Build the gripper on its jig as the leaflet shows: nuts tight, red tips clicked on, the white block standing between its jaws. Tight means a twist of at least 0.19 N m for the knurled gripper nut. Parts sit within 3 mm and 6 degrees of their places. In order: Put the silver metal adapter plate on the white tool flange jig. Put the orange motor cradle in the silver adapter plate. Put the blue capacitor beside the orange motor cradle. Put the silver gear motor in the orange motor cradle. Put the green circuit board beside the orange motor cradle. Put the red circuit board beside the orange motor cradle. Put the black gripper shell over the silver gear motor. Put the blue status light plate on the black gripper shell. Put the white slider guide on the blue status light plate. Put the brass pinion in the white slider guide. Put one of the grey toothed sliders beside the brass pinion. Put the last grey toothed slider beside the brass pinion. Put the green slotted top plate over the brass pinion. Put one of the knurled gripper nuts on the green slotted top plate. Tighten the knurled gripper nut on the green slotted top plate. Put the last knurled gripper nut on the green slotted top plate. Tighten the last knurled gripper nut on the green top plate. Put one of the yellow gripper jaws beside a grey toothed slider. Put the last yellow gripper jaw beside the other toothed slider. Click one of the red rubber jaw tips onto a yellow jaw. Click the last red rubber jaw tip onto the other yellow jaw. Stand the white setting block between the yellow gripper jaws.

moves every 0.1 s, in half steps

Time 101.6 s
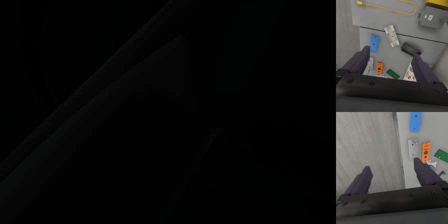C544 R522630368500600500416500554094e514591279 L437629354500600500415500553094e376586289

hold
R502498501501500498500
R508492510505496496500
R518480525510492487500
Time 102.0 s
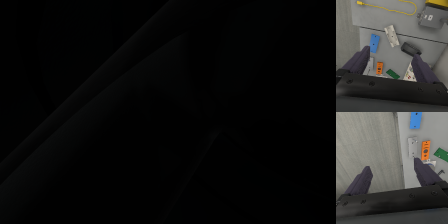C544 R523629369503600503414501552094e515591279 L437629354500600500415500553094e376586289

R527466540518486478500
R533452553524478473500
R532438562530472467500
R526426568535466463500
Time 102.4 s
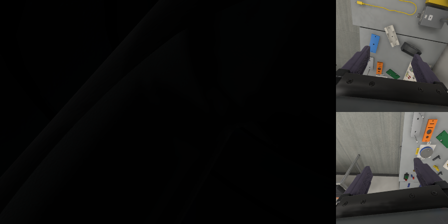C544 R530617382523594524408513537094e526589281 L437629354500600500415500553094e376586289

R516420566538460462500
R503420560537452459500
R486428545534444460500e596456501
R473444525528438463500e603446498
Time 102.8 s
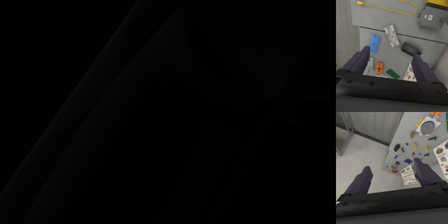C544 R529600393533574559407536507094e546581282 L437629354500600500415500553094e376586289

R465470500517436468500e602438490
R464498471506434471500e599430481
R471526440494436475500e596424475
R489552408480440478500e589420466
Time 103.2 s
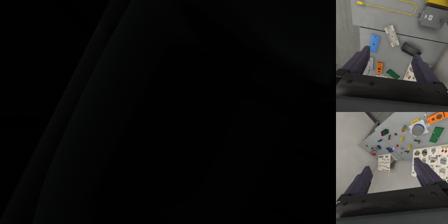C544 R523602384516568572424555465094e569565278 L437629354500600500415500553094e376586289

R509570379470448484500e581416456
R529578354461456487500e571414450
R546576334453466492500e560418445
R557566324449476495500e549422443
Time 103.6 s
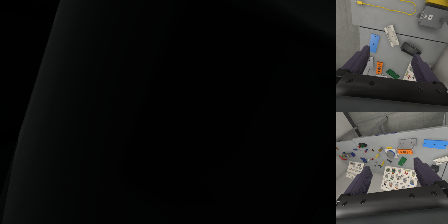C544 R530618351503586551444544430094e584547267 L437629354500600500415500553094e376586289

R559552320448484496500e539430444
R557538324449492499500e531436446
R550524336452498501500e522446450
R540512355460500501500e514454455
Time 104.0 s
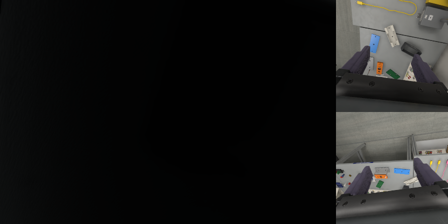C544 R541625314501598519449517416094e591533254 L437629354500600500415500553094e376586289

R529504377466502502500e508464460
R519498404473504502500e505476470
R512498435480504502500e504482482
R506498464488502500500e501492494
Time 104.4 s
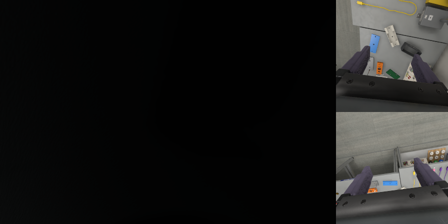C544 R545625295500600501446501416094e593527246 L437629354500600500415500553094e376586289

hold
hold
hold
R500500500
hold
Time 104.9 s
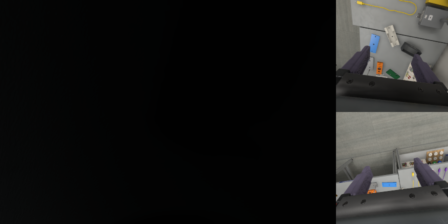C544 R545625294500600500447500415094e593527246 L437629354500600500415500553094e376586289

B502498503
B506494509
B510490516
B514486522
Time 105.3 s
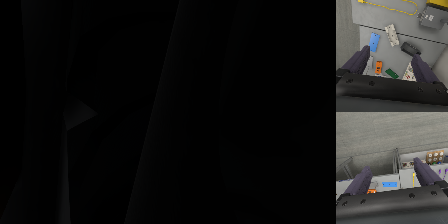C544 R549625298500600500450500414094e597527250 L439629355500600500414500550094e379586288

B518482529
B522478535
B526474541
B529471546
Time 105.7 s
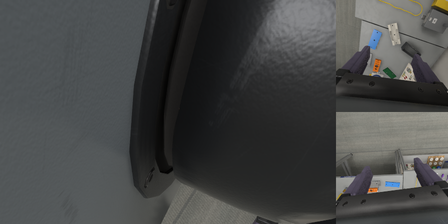C544 R560625313500600500460500408094e611527269 L444629356500600500408500540094e391586283

B532468551
B536465556
B539463561
B542461565
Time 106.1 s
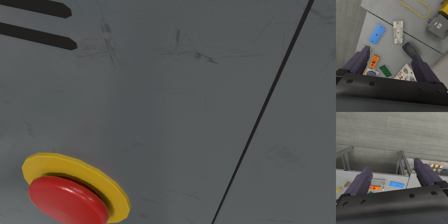C544 R573625337500600500477500403094e631527302 L452629360500600500403500523094e412586278

B545458569
B547456572
B549455575
B551454577
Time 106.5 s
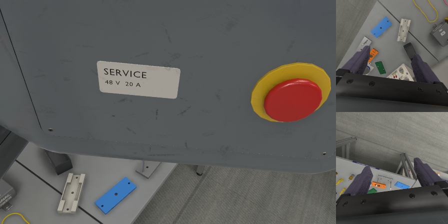C544 R584625372500600500499500400094e648527349 L460629366500600500400500501094e439586278

B552452579
B552451580
B553451581
B554452582
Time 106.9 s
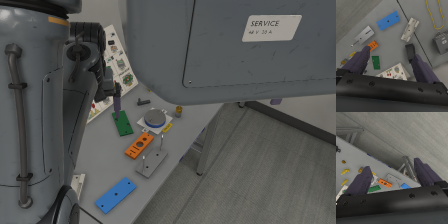C544 R586625411500600500524500403094e654527405 L468629375500600500403500476094e469586284

B554452582
B553452581
B552452579
B550453577
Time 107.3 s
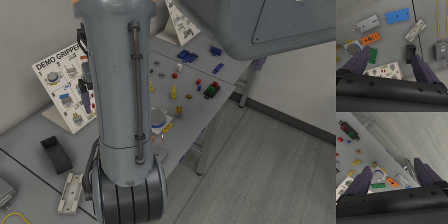C544 R579625450500600500547500412094e646527461 L473629386500600500412500453094e496586298

B549454575
B547456573
B545458569
B542460566
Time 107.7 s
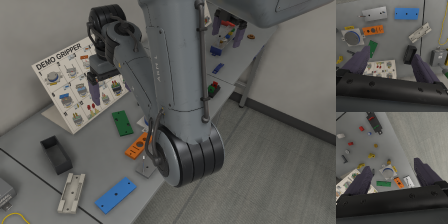C544 R564625482500600500565500424094e627527508 L475629396500600500424500435094e518586316

B540462562
B537465557
B533468552
B529471547
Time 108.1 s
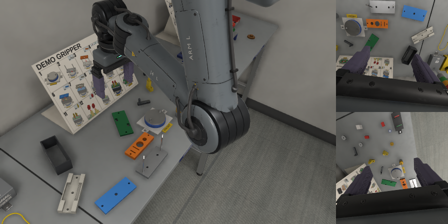C544 R548625504500600500577500437094e604527542 L475629405500600500437500423094e531586334

B526475541
B523478535
B519481529
B514485523
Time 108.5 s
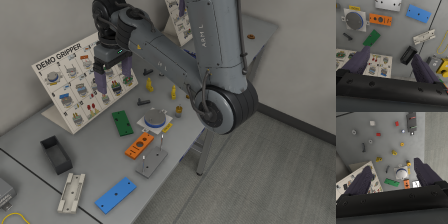C544 R537625516500600500583500445094e587527561 L474629410500600500445500417094e538586346

B510489517
B506494511
hold
hold
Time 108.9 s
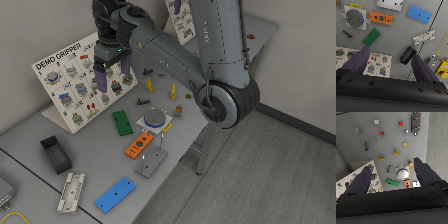C544 R534625518500600500585500447094e582527566 L474629410500600500447500415094e540586349

hold
hold
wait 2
L498500503
L491498511502504504500
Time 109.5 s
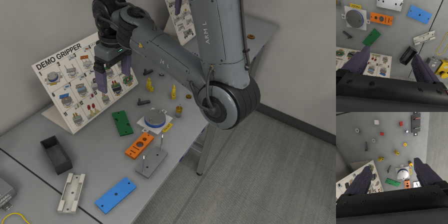C544 R534625518500600500585500447094e582527566 L474629411500600500447500415094e539586349

L481494519504508509500
L473490528503512514500
L466486540506516518500
L458482552508520521500
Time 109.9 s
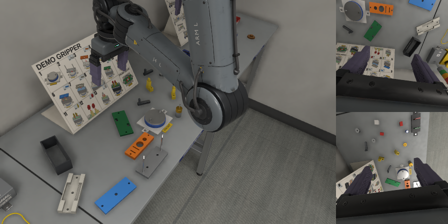C544 R534625518500600500585500447094e582527566 L468627417490599504440497420094e533588348

L458478561510526525500
L455472569511530528500
L456468574512532531500
L462468577513534532500
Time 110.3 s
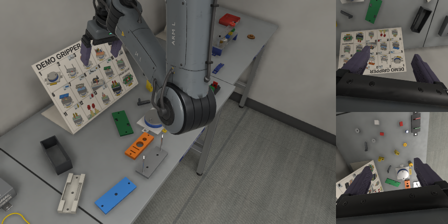C544 R534625518500600500585500447094e582527566 L459621432472595515425488434094e516589346

L470468578512540531500e412494490
L478468578512544531500e410490494
L485474570511544528500e401480488
L492482559508546526500e398468486
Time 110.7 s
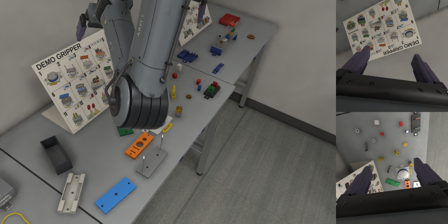C544 R534625518500600500585500447094e582527566 L453615448458584534413474459094e493586343

L499492547502548523500e399458485
L507502530498548518500e403450485
L510510514497546512500e408444485
L513516498493544507500e416440488
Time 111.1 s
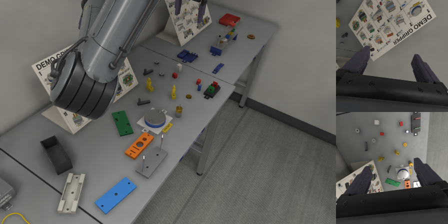C544 R534625518500600500585500447094e582527566 L454614456461578548409460491094e471575341

L519522488489540503500e425438491
L523522481488536500500e431438497
L525520475486532496500e438442502
L526520469485530493500e445444506
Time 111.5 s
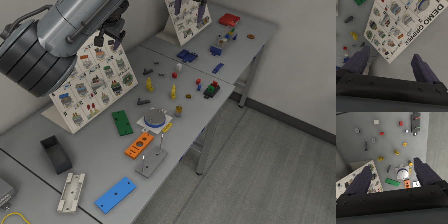C544 R534625518500600500585500447094e582527566 L459618452474583550411460520094e456562340

L525518464484528492500e451444507
L522518453481524493500e458448507
L516516447479520492500e463448507
L511518441479516492500e466448505
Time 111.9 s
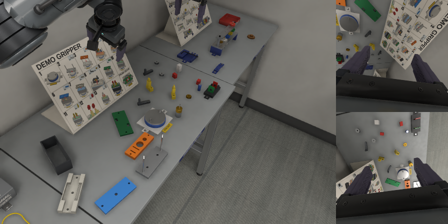C544 R534625518500600500585500447094e582527566 L463622442487590542414469541094e446550341

L505516435478512494500e471448501
L501512430476508492500e477452500
L499508429476506492500e481456500
L496506430475504494500e483462501
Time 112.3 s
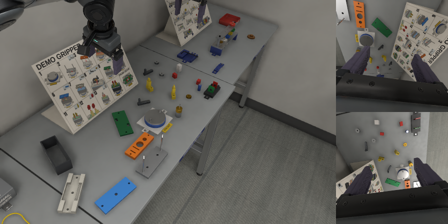C544 R534625518500600500585500447094e582527566 L464625427494596527416481551094e441540340

L493504432477502495500e487462499
L492502436480500495500e490464496
L493500439482498496500e493468496
L493498446483498497500e495474497
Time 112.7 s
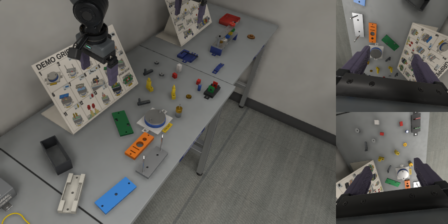C544 R534625518500600500585500447094e582527566 L462626412498599511416492553094e439532339

L493496454486498496500e498478496
L495496462488498497500e498484499
L497496470489498498500e497488501
L498498480494498499500e498488499
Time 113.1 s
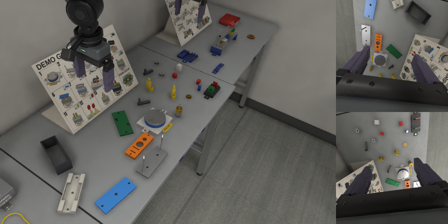C544 R534625518500600500585500447094e582527566 L461625404500600502415499553094e439528338

L498500487496498500500
L499500494
hold
hold
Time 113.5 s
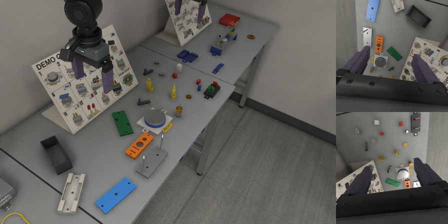C544 R534625518500600500585500447094e582527566 L461625402500600500414500552094e439527338

hold
B495500499
B486500498
B482500497
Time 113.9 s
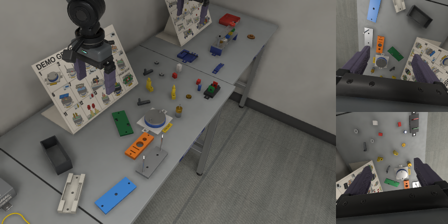C544 R537625516500600500585500447094e584527565 L464625400500600500415500552094e440527337

B488500498
hold
L496498502
hold
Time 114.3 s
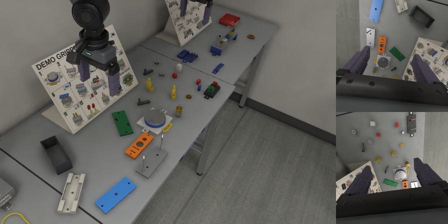C544 R539625515500600500584500446094e588527563 L465625400500600500415500552094e443527336

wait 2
R500502500 L500502500
R500510500e500510500 L500512500e500512500
R500524500e500526500 L500524500e500526500
R500538500e500538500 L500538500e500538500
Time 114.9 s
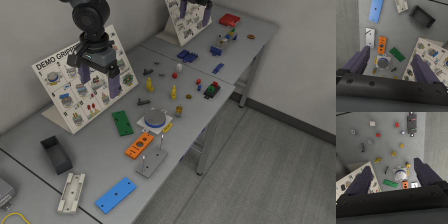C544 R539627516500600500584500446094e587529563 L465628400500600500415500552094e443530336

R500548500e500544500 L500548500e500544500
R500554500e498548499 L500554500e502546501
R500544500e500542500 L500544500e500540500
R500536500e502538501 L500536500e500538500
